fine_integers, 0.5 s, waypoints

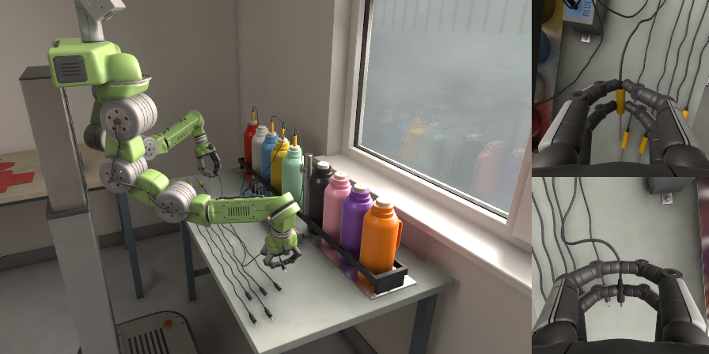R 450 -361 63, 15 34 -93, 98 -15 10, 0, tips 19 -5 129, 18 4 129, -18 10 129, -18 -10 129. L 454 320 104, 18 -32 -93, -98 -18 -13, 1, tips 19 9 146, 18 -8 146, -18 -11 147, -18 13 147. Base. Camera -20 -1279 791, 39 83 -39, 91 -42 -1
45004,-36070,6301,-22065,-19384,-5088,0,1905,-532,12894,1842,370,12896,-1842,993,12868,-1842,-1049,12862,45431,32036,10382,22544,-19259,5376,147,1866,912,14610,1842,-835,14604,-1842,-1124,14655,-1842,1348,14681,0,0,0

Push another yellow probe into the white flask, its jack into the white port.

52577,-19488,11728,-20248,-14510,-11298,0,1872,1400,11350,1842,-2564,10270,-1842,-1994,10456,-1842,1859,10552,53063,31104,20267,21421,-13865,12158,0,1864,262,14312,1842,52,14226,-1842,21,14195,-1842,203,14271,-8,-6,1
